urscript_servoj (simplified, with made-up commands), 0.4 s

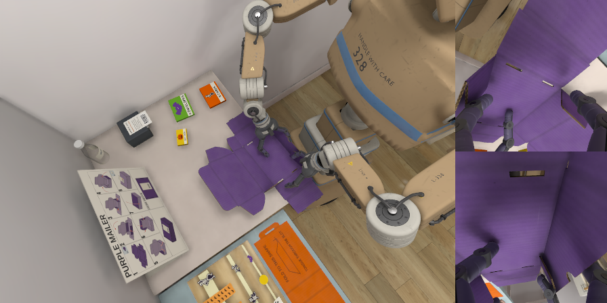R joints 81 11 -116 76 -39 22 -28, 345 -20 28, -26 48 -84, -96 -20 18, 86, tips 0 -52 145, 0 51 147. L joints 86 16 -116 118 -56 -40 53, 348 98 55, 36 -21 -91, 64 76 8, 104, tips 0 61 146, 0 -60 147. Torso joints 506. Base. Camera 603 254 971, -7 -34 -94, -92 39 -7
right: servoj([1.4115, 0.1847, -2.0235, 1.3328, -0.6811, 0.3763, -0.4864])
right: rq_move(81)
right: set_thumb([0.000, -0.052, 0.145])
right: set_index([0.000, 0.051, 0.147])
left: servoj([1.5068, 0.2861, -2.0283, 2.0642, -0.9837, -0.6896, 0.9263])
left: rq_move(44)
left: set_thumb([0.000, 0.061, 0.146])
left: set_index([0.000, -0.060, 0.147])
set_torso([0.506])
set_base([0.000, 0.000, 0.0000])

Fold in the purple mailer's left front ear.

right: servoj([1.3981, 0.1613, -2.0361, 1.2825, -0.6934, 0.4217, -0.4920])
right: rq_move(111)
right: set_thumb([0.000, -0.048, 0.146])
right: set_index([0.000, 0.049, 0.147])
left: servoj([1.5065, 0.2816, -2.0273, 2.0633, -0.9867, -0.6896, 0.9305])
left: rq_move(39)
left: set_index([0.000, -0.062, 0.146])
